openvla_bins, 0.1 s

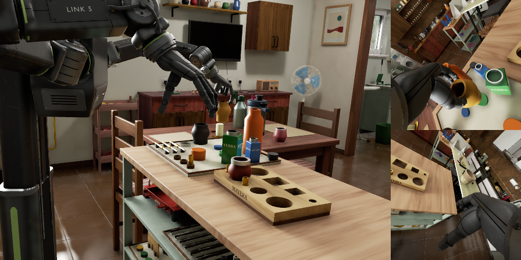R -17 -39 675, -4 98 22, 100 6 -7, 81, tips 13 -10 103, 18 89 104, 3 90 105, -11 90 102, -24 88 86. L 113 -113 1389, -3 97 22, -98 1 -18, 37, tips 13 -14 104, 20 -64 105, 5 -64 105, -8 -35 47, -18 -35 43. Base. Camera 426, 4 -98 -21

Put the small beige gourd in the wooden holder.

128 128 128 128 128 128 255 128 128 128 128 128 128 128 128 128 128 128 128 128 128 128 128 132 109 127 136 130 70 128 128 128 128 128 128 128 128 128 128 128 128 128 128 128 128 128 128
